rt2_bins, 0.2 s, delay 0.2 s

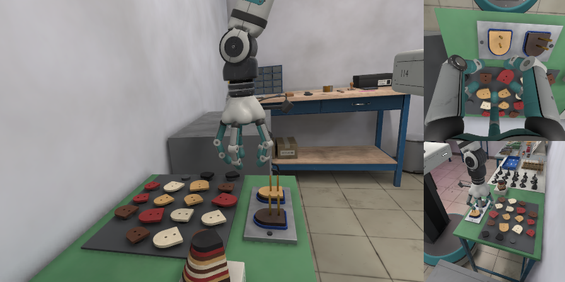R 476 -72 105, 0 0 -100, 79 61 0, 66, tips 0 -41 147, 39 -13 147, 24 33 146, -24 33 147, -39 -13 147. Base. Camera 417 496 303, 23 -94 -26, -97 -21 -9

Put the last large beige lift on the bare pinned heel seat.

0 146 123 128 128 129 59 148 128 128 128 128 128 128 128 128 128 128 128 128 128 128 128 128 128 128
